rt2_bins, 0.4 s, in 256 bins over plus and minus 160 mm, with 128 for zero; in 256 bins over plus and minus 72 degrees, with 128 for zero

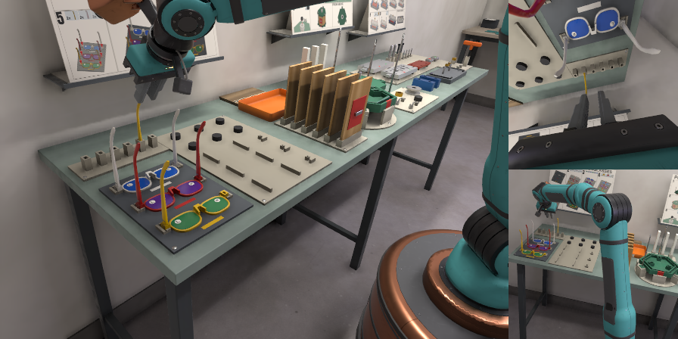R 893 -5 938, 46 -39 -79, 65 76 0, 19. Camera 669 657 1173, 0 -86 -51, -100 -4 6

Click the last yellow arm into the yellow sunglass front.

0 144 91 126 128 128 128 212
